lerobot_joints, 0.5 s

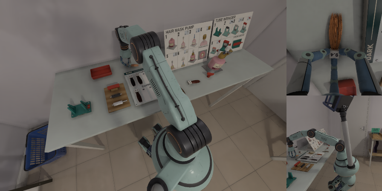R joints 15 50 52 2 69 -132, 618 -171 23, -1 0 -100, -45 89 0, 22, tips 0 -21 146, 17 12 146, -13 7 144. Torso joints 215. Base. Camera 27 165 598, 39 -34 -86, -66 -75 0
{"j1.pos": 15.0, "j2.pos": 49.9, "j3.pos": 51.6, "j4.pos": 2.4, "j5.pos": 69.1, "j6.pos": -132.5, "grip.pos": 15, "thumb_x.pos": 0.0, "thumb_y.pos": -20.5, "thumb_z.pos": 145.9, "index_x.pos": 17.4, "index_y.pos": 11.9, "index_z.pos": 146.0, "middle_x.pos": -13.4, "middle_y.pos": 7.4, "middle_z.pos": 144.3, "t1.pos": 215.3, "forward.pos": 0.0, "left.pos": 0.0, "turn_left.pos": 0.0}

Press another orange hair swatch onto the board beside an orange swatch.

{"j1.pos": 17.2, "j2.pos": 40.8, "j3.pos": 58.4, "j4.pos": 2.9, "j5.pos": 66.6, "j6.pos": -127.1, "grip.pos": 4, "thumb_x.pos": 0.0, "thumb_y.pos": -6.9, "thumb_z.pos": 139.3, "index_x.pos": 1.8, "index_y.pos": -0.9, "index_z.pos": 136.6, "middle_x.pos": -1.3, "middle_y.pos": 1.6, "middle_z.pos": 137.6, "t1.pos": 215.3, "forward.pos": 0.0, "left.pos": -0.2, "turn_left.pos": 0.0}
